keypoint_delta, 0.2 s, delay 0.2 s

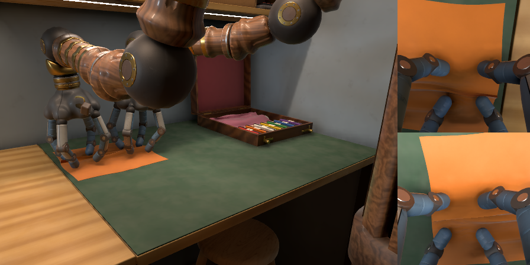R -177 302 885, -6 99 -9, -99 -5 12, 60, tips 0 -39 179, 39 0 179, 0 40 179, -40 0 179. L -298 302 788, 10 99 3, -12 5 -99, 59, tips 0 39 179, 40 0 179, 0 -40 179, -39 0 178. Base. Camera 324, 1 28 96, 100 -3 0

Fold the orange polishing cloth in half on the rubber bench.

R499505499496501500505501500t500501500i499500500m500499500r502499500 L502505499501501506499500497t500499500i500500500m500501500r500502501 B500500500
